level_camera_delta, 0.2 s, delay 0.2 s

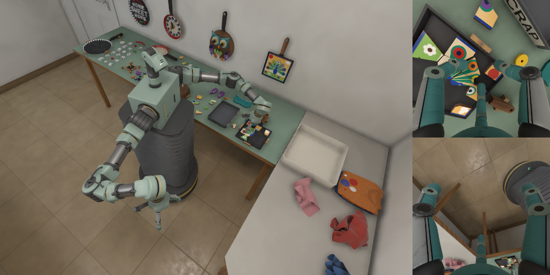R -151 924 288, 0 100 0, 2 0 100, 142, tips 0 -82 147, 71 41 147, -71 41 147. L 359 1078 933, -15 96 22, -55 -27 79, 53, tips 0 34 147, 30 -17 147, -30 -17 147. Base. Camera 1128, 4 80 60, 100 -5 0

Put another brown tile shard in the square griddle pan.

R500500500i500500500m500500500 L509472580500502500490t500496499i496502499m503502499
